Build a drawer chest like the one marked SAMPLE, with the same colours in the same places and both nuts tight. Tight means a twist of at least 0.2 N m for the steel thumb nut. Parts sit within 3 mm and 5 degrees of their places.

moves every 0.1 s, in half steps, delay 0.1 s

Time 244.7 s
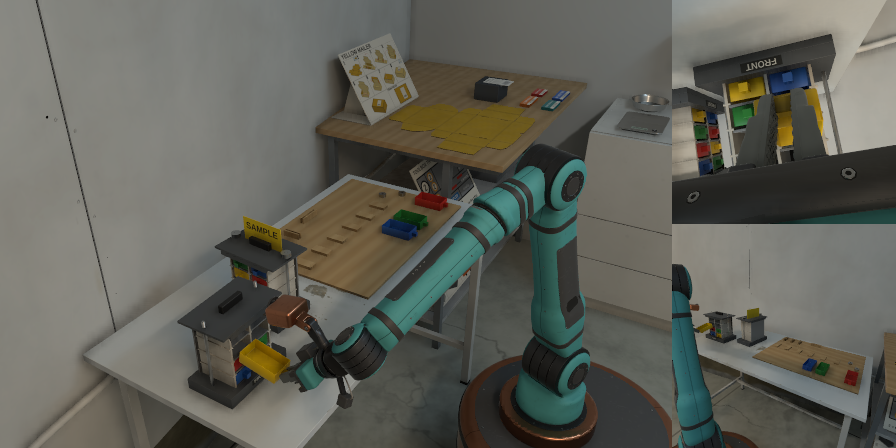C528 R469733513434562542447500415013

R501496502501500502500
hold
hold
hold
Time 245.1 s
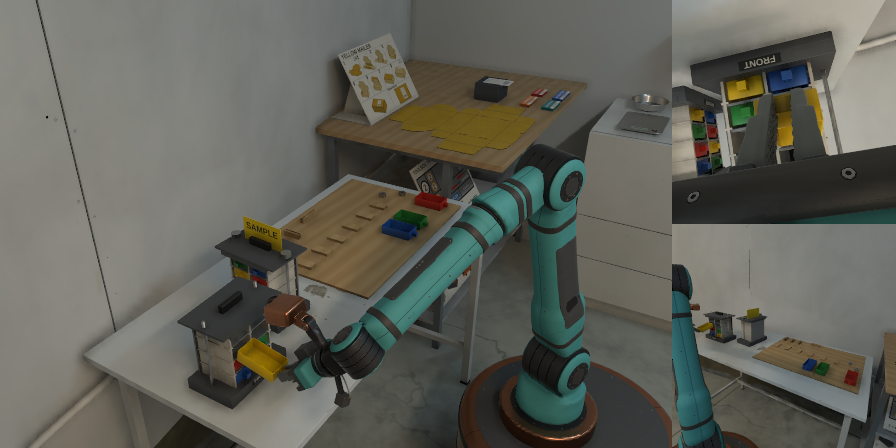C528 R469733513433561542447500415013

hold
hold
R503496505
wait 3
R494498506
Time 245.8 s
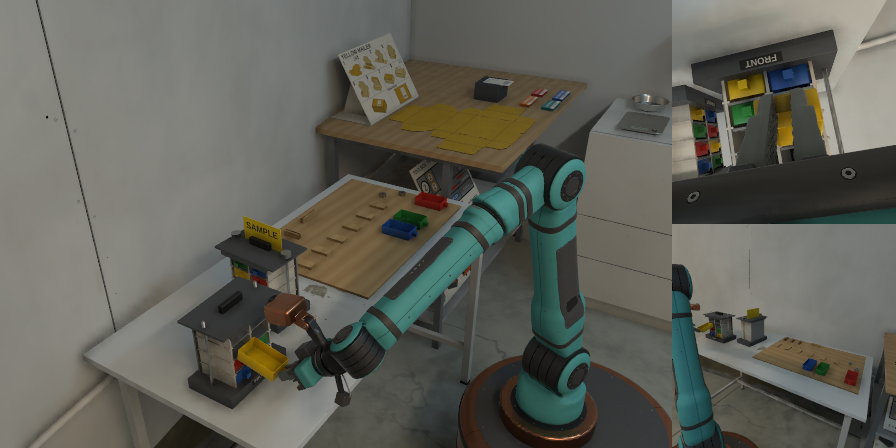C528 R469732514433561542447500415013

R488498510
R486502511
hold
R494496506497498495500
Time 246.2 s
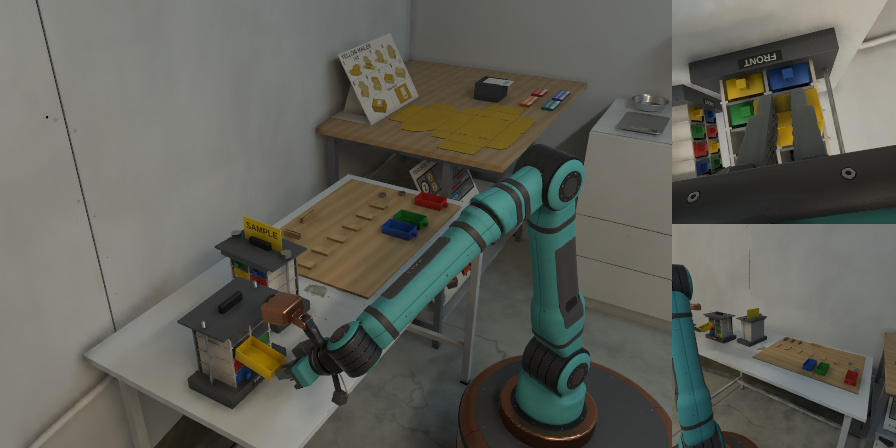C528 R467733515433561542447500415013

R493488507494498490500
R493486507494500490500
hold
hold
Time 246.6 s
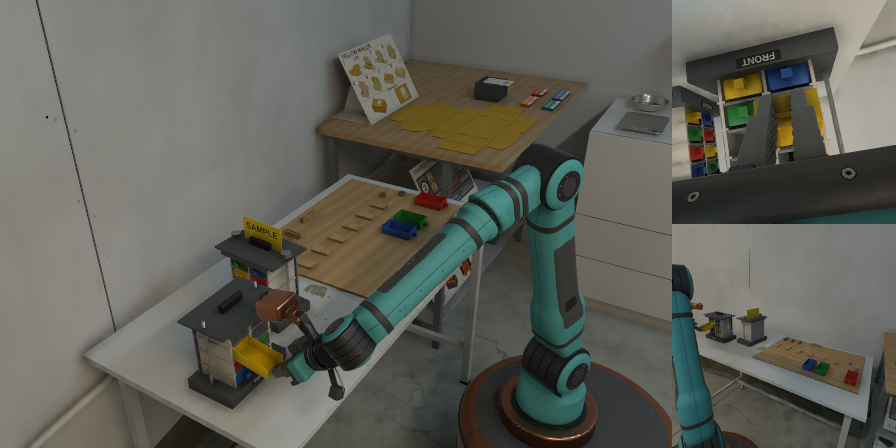C528 R465732516436565540447500415013

hold
R498488504492500491500
R491480508488500484500
R481474514486500478500
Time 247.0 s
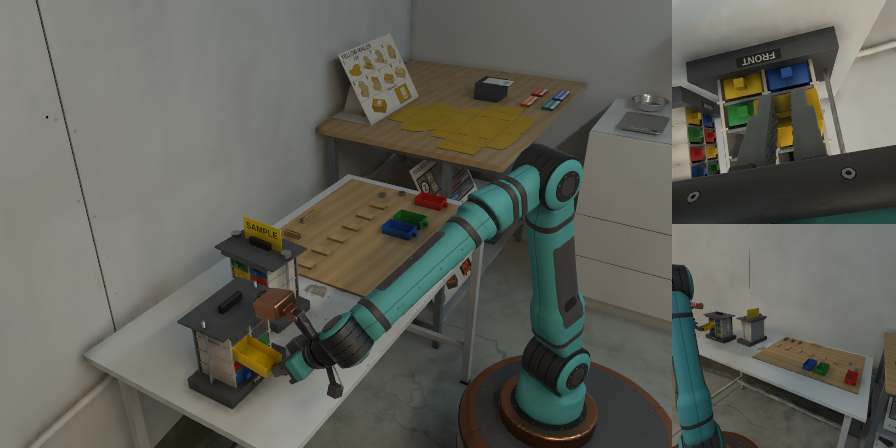C528 R465731516438568539447500415013

R471476521487500480500
R457482529
R445490537
R437494542
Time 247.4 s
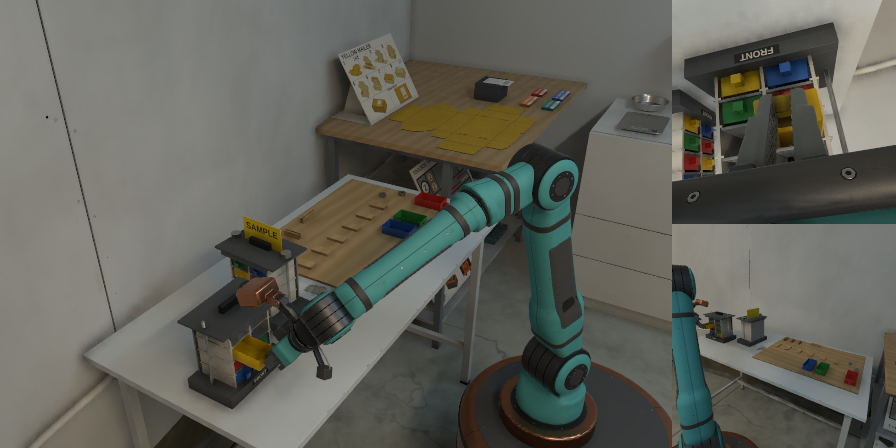C528 R459728520446577534447500415013

R438494541
R449496535
R460496527
R474496519
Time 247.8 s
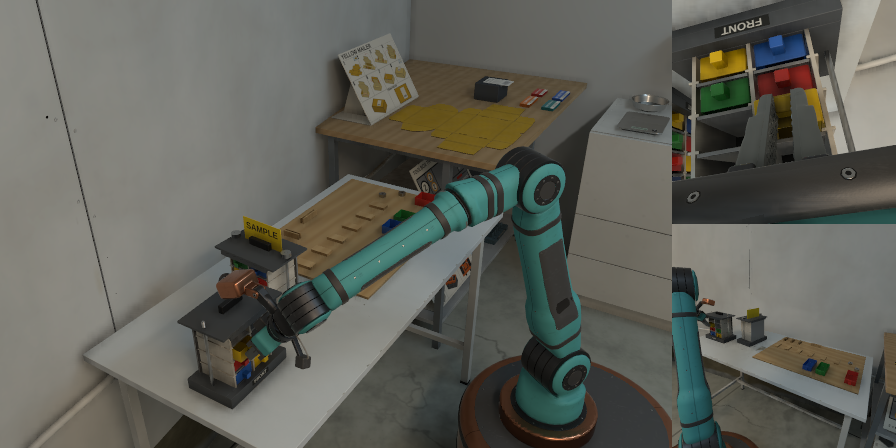C528 R449728526446577534447500415013

R484496512
R494496509
R499496506500500500517
hold
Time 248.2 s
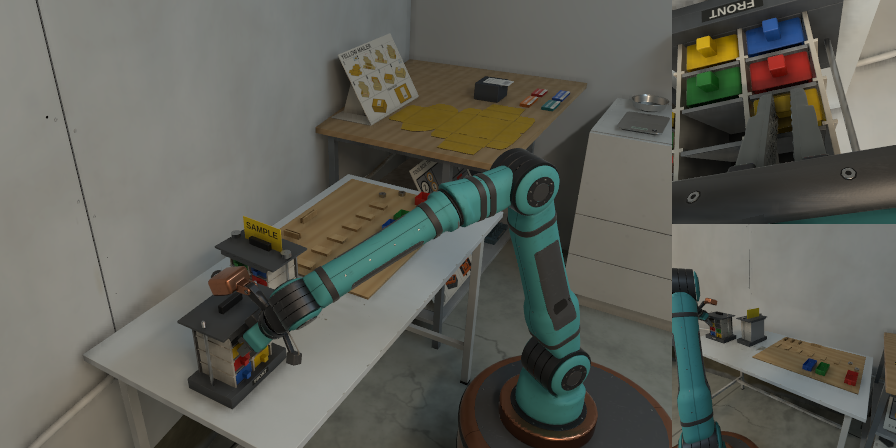C528 R446728528445577534447500415013

R501498502
hold
hold
hold
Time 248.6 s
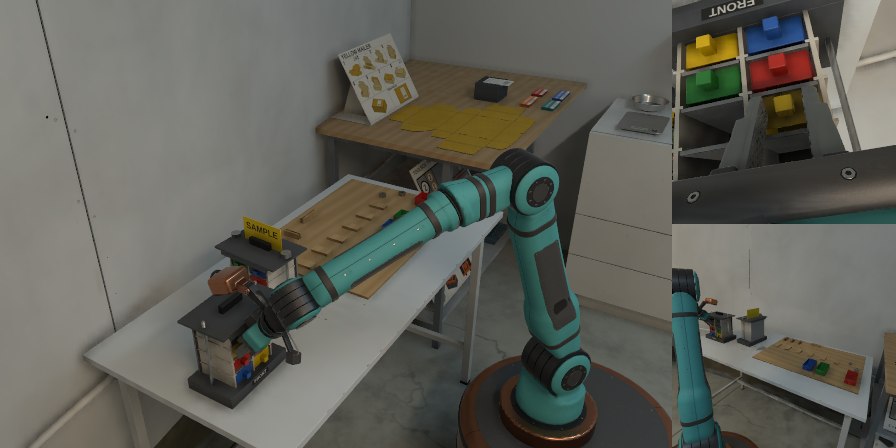C528 R445728528446577534447500415030

R516494495
R530492491
R552488503
R570490525
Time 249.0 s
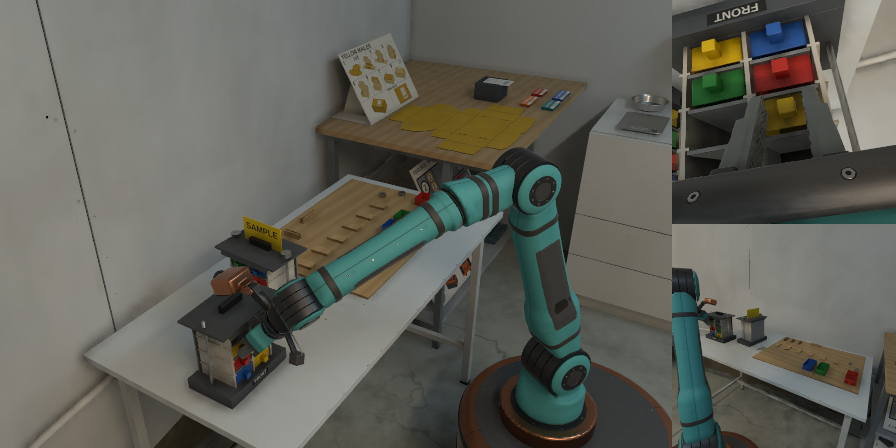C528 R449727527446577534447500415030

R583492557
R593496583500500500503
R593498602
R589498612
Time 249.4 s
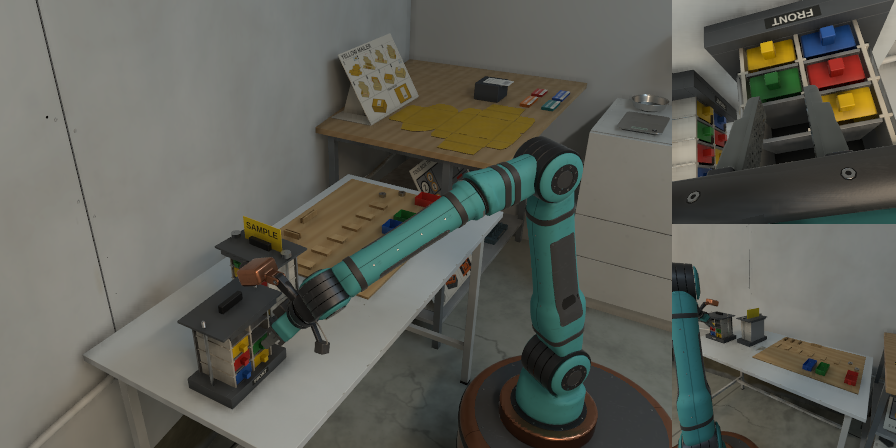C528 R464727539445576534447500415033

R587500616
R583502618
R583502621
R580502620
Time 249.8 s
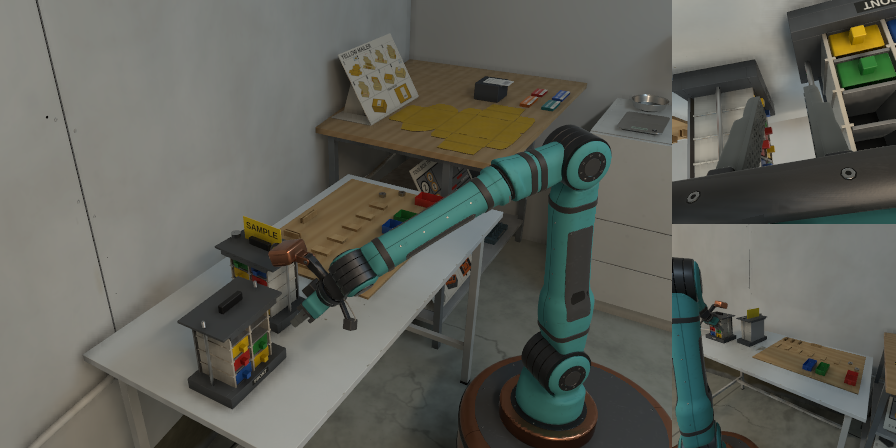C528 R478727559445576534447500415033

R580502620
R578502621
R578502621
R576504622
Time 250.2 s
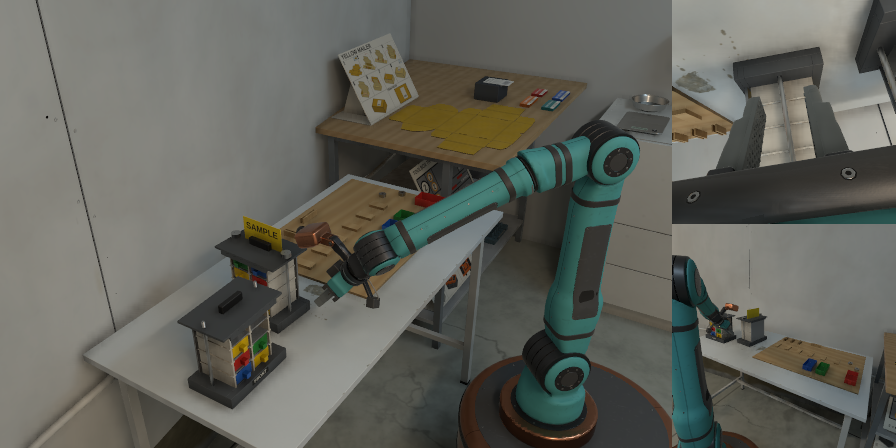C528 R491728580445577534447500415033

R576504622
R576502622
R576500622
R578500621
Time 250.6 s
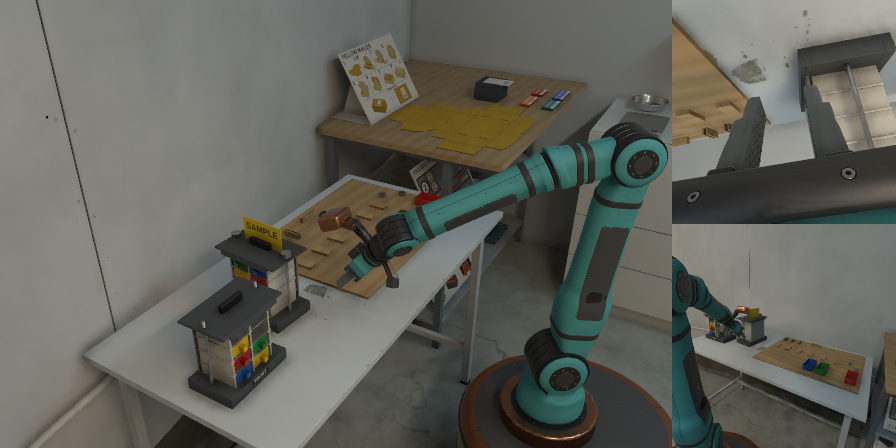C528 R504729601445577534447499415033

R578500621
R580498620
R581498619
R583496618
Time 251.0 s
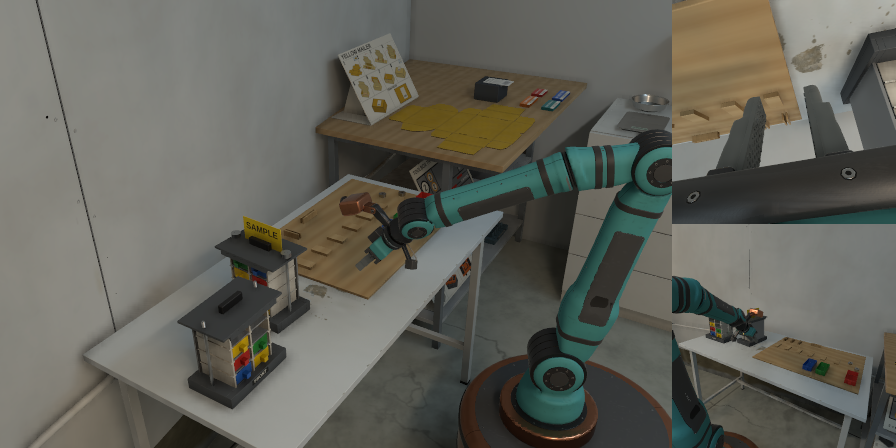C528 R517729622445577533447499415033

R583498618
R583500618
R581504619502504499500
R581506619
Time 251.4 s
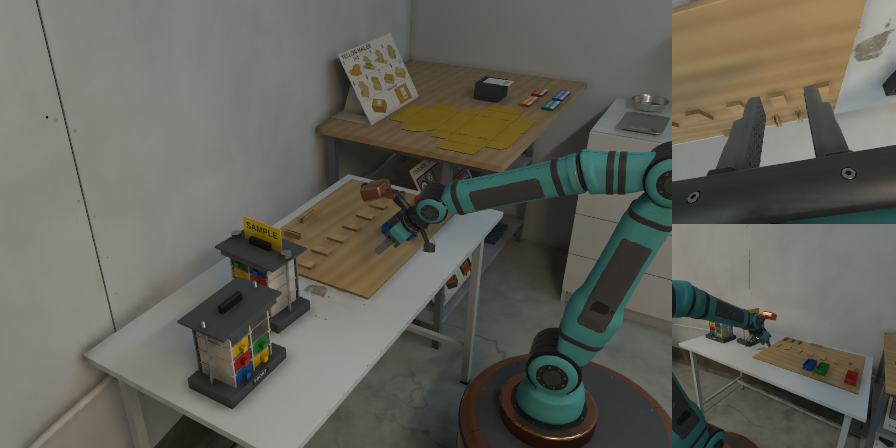C528 R531730642445577534447499415033

R580506620
R580506622
R579508623
R577508624
